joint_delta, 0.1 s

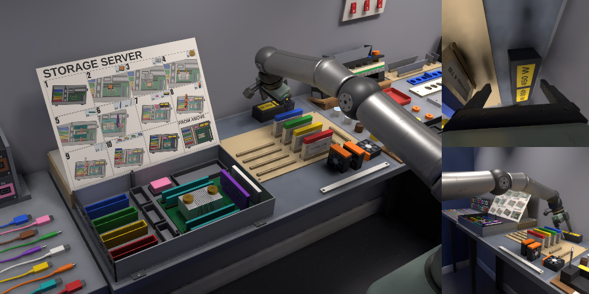R joints 3 75 3 30 -29 65 -88, 817 -118 36, 19 -40 -89, 98 12 16, 106. Torso joints 533. Camera -227 790 825, 68 -46 -57, -53 -85 4

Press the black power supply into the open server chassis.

R501496500508500496502460
